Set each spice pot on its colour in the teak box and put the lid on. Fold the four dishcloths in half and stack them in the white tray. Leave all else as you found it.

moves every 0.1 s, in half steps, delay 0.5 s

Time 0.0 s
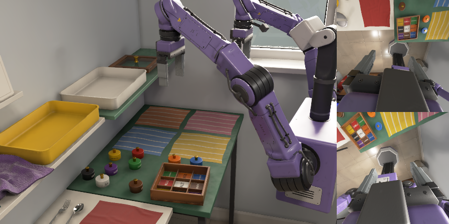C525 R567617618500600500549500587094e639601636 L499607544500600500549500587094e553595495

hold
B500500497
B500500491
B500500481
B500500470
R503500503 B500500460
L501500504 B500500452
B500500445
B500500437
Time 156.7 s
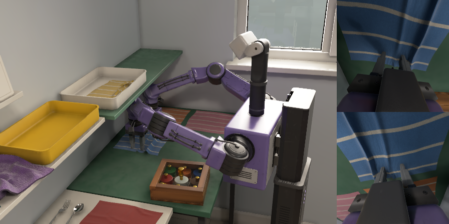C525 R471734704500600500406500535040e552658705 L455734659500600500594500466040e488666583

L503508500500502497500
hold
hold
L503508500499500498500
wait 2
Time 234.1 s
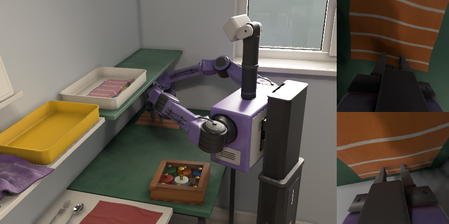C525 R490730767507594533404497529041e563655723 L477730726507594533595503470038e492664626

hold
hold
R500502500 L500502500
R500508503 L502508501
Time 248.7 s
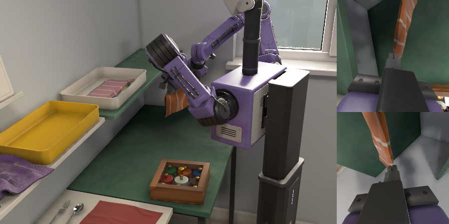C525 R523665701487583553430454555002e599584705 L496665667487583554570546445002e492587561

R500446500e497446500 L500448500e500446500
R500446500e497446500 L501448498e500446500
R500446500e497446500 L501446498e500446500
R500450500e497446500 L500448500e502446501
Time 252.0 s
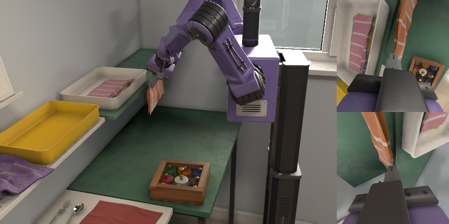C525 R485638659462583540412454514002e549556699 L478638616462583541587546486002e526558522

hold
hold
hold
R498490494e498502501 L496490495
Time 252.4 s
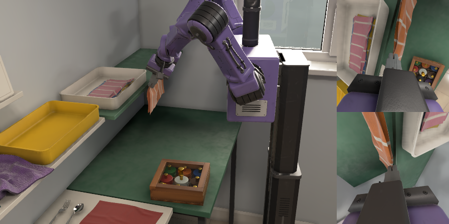C525 R485638659462583540412454514002e549556699 L478638617463583541587546486002e526558523

R496480491500502500500e496502501 L493478492500502500500
R492464486501504502500e493504503 L488462485501504502500
R490450480501506502500e488506502 L482450481501506502500
R485436473501508502500e487502494 L477436474501506502500
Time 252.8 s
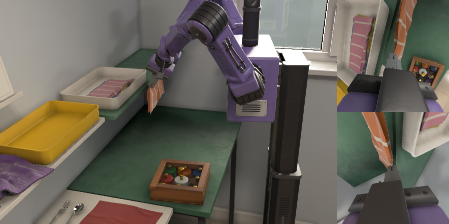C525 R485638660462584540412454514002e549556699 L478638617463583541587546486002e526558523

R483422468501508502500e496492478 L472422472501508502500
R481412462501510504500e495490470 L468410467500508504500
R480404460501510504500e495488465 L465404464500508504500
R478400459501510504500e494486457 L464400462500510504500
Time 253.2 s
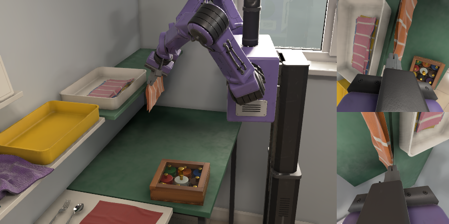C525 R485635658463583541413454515002e549556700 L477635615463583541587547485002e526559520

R472402461501510504500e497482448 L458400465501510502500
R458410463501510504500e491486439 L445410468501508502500
R440424467501508502500e478494438 L429422472501508502500
R418444476e459506443 L410444479
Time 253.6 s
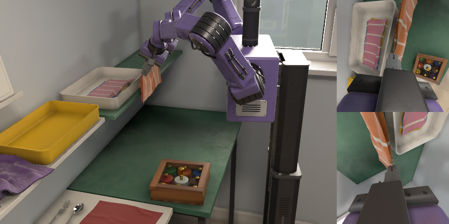C525 R482621653464583543414452520002e547555697 L472621611464582543586548481002e527563512

R400466485501502502500e444518451 L396464487
R390482493e435530454 L388484492
R386494499 L385494497
R385504502 L384502500
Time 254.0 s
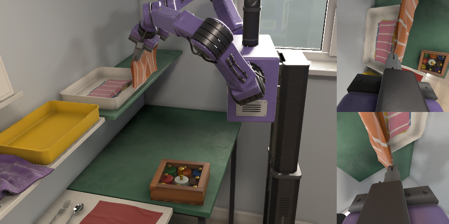C525 R476605646465582546417451524002e546553689 L465605605465582546584549476002e527566508

R386510505 L387508503
R393520507 L395518506
R402528512 L404528512
R415534514 L416534515
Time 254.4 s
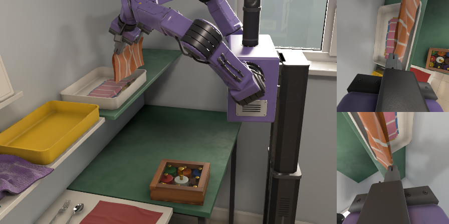C525 R460599643466582546417451526002e538555679 L447599602466582546583549474002e520567512

R426536518 L427536517
R438536518 L440534517
R448534516 L450532515
R458530512 L458528512
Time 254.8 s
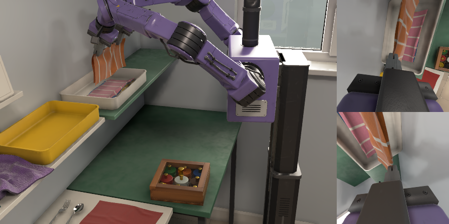C525 R442601644466582546417451526002e527563671 L429601602466582547583549474002e511570521

R466524511 L465524509
R473518508 L473518508
R481514507 L481514507
R489508504500500500500
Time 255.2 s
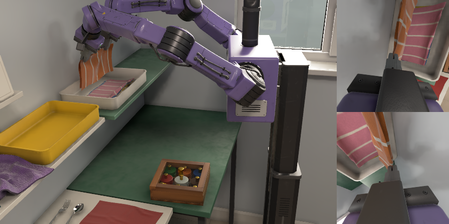C525 R429607646466582546417450526002e519571666 L416606605466582547583550474002e503575530

hold
R500500500
hold
L500500500
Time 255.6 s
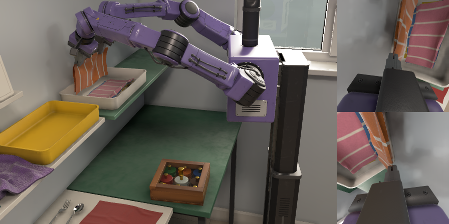C525 R423611648465581546417450525002e515577664 L410611607465581546583550474002e499578535

hold
hold
hold
hold
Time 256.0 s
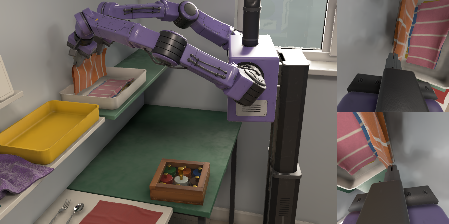C525 R422611648465581546417450526002e514578663 L410611607465581546583550474002e499579537

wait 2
R498508501 L498506501
R496516501 L498514501
R498528501 L498528501
R501534497 L502534499e495512482
R515532494 L515534494
R529526491e508484527 L529526491
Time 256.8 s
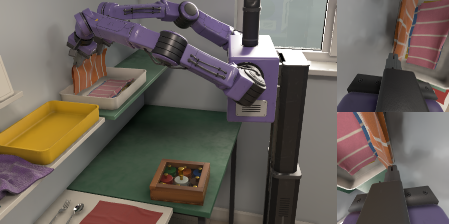C525 R422611648465581546417450526002e514578663 L410611607465581546583550474002e499579537

R539520489e513478529 L538522487
R542518488e514478525 L542520488
R541522489e514478518 L539522489
R537526490e513480516 L537526490
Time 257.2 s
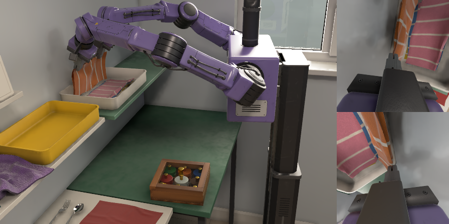C525 R422616648465581547417450526002e514579664 L410616607465581546583550474002e498580536

R534528489e512484515 L534526489
R534528489e511486513 L534528489
R534528489e511486511 L534528489
R536528488e510488509 L537528490
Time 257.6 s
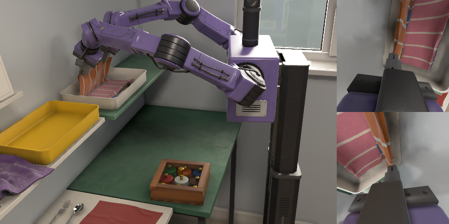C525 R428620646465581547417450525002e516575668 L415620605465581546583550475002e500580529

R537528490e509488507 L537528490
R535528491e509490507 L534530489
R535528491e508490505 L534528489
R534528489e508490503 L534528489
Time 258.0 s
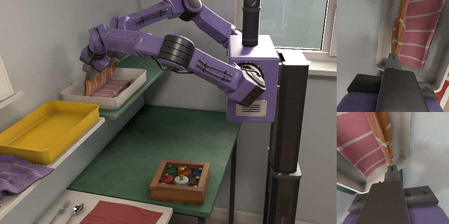C525 R434625645465581547417450525002e518572671 L421625603465581546583550475002e503579523

R534528489e508490503 L535528491
R534528489e505492502 L535526491
R532526490e505494502 L533526491
R529524493 L529524491
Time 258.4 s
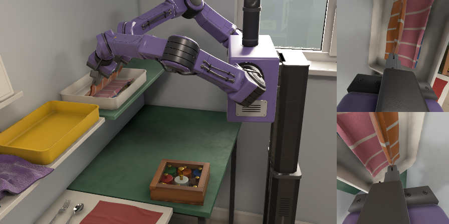C525 R440629643465581547417450525002e520570673 L427629602465581546583550475002e506578518

R523518493 L523518493
R518514495 L518514495
L509508496
L504504499
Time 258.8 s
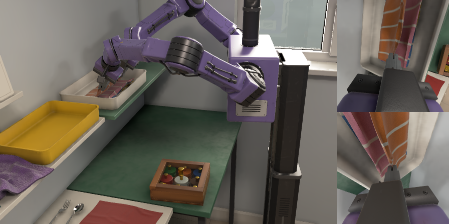C525 R445634641465581547417450526002e521568674 L432633600465581546583550475002e508578514

hold
hold
hold
R502500499500500500520 L502500499500502500520
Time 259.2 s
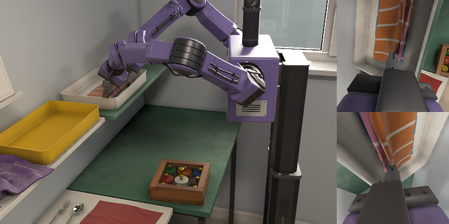C525 R450637640465581546417450526002e522567674 L437637599465581546583550475002e510578511

hold
hold
R500500500
L501498502
R502496499 L503494501
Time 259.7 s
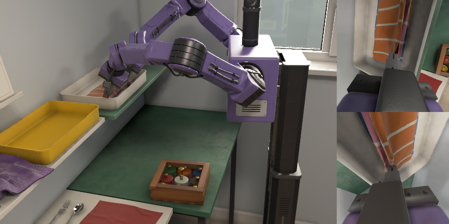C525 R450638640465581546417450526002e522567674 L437638599465582546583550475005e511578511

R506490498 L506488500
R511480496 L509480496
R516472496 L515474494
R521464494 L519466495
R523458493 L523460493
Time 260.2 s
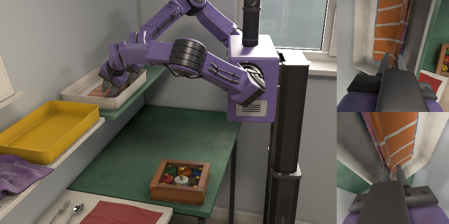C525 R450638640465581546417450526022e522567674 L437638598466582547583550474022e511579511

R527452492 L527452492
R529448493e525478503 L531448490
R529448491e525480503 L531448490
R527452492e522482502 L527450492
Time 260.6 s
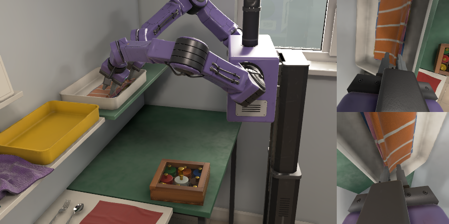C525 R452634639465581546417450526022e524566674 L439634598466582547583550474022e512578510

R521460494e519484499 L521460494
R518470495e514488499 L516470496
L510482498
hold
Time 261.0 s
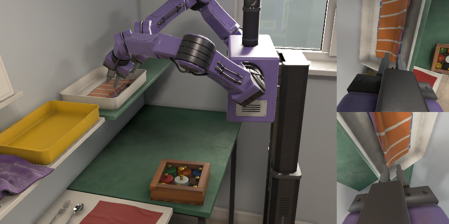C525 R456626638465581546417450526022e528562674 L443626597465581547583550474022e516575507

hold
hold
R511500500499500498504 L508502499497498499504
R524502501497500497513 L521504498497498497512
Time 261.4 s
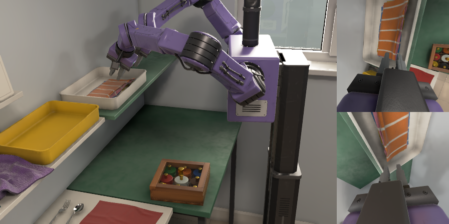C525 R460620636465581546417450526022e532559674 L447620595466581547583550474022e520574506

R542502503493498494500 L539504496493498494500
R556504506491498493512 L554506494491496493513
R572508509487496490500 L571510494487496490500
R583514511484496487514e531490559 L581514494484494487514
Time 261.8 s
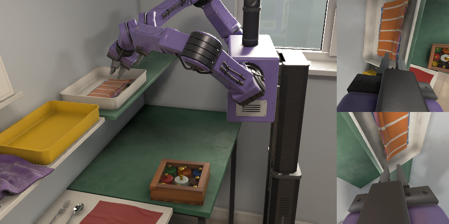C525 R460619636465582546417450526023e532559674 L447619595466582547583550474023e520574505

R594524515481494484500e531498576 L591524492481492484500e525482499
R595536523478492481511 L595536491478490481511e514490499
R590550534475488480500 L591550492475488480500e504492505
R582560541474486478509 L585562493473486480509e492494512
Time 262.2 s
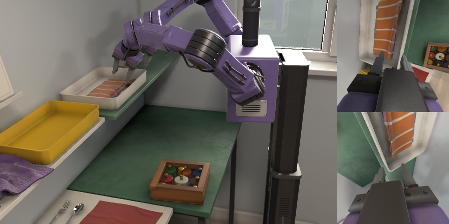C525 R467620637468584543415454526047e535557677 L454620594467584543585546474047e522572505

R570568548473484480500 L575570495473484480500e488486524
R558572550475484480507 L567574496474484482506
R548570548476486482500 L557568497476484482500
R542564542478486483504 L550562496479486485505
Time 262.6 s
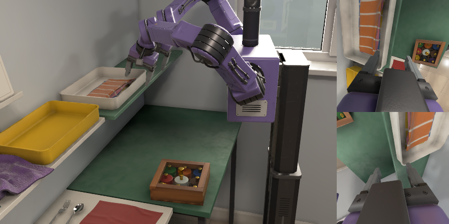C525 R482624640474591532411464527072e540556689 L469624593474591532590535473072e527569504

R535552534482488488500 L543552496483488485500
R530544527487490488500 L535544495487490488500
R523534521490492491500 L528534495490492491500
R517524515493494492500 L520526497493494492500
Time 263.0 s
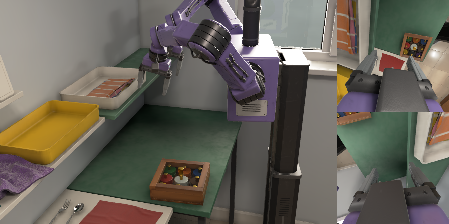C525 R494635647482597516405479523088e544563708 L482636592481597515595522477087e526567507

R508514510
R504506505
hold
hold
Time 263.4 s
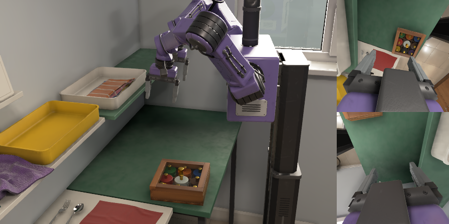C525 R500644653489599504402488518092e547573721 L489645592489599504598512483092e524563514

hold
L500500500
hold
hold
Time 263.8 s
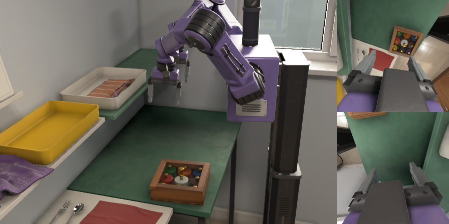C525 R501647655491600501402491516092e549577725 L491647591491600502598509485092e523562517

hold
hold
hold
hold
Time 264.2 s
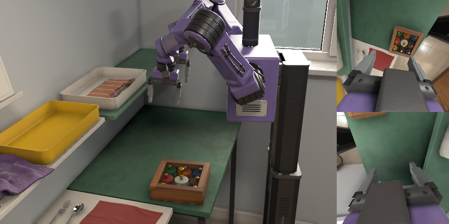C525 R501647655491600502402491517092e549577725 L491647591491600502598509484092e523562517

hold
hold
hold
hold
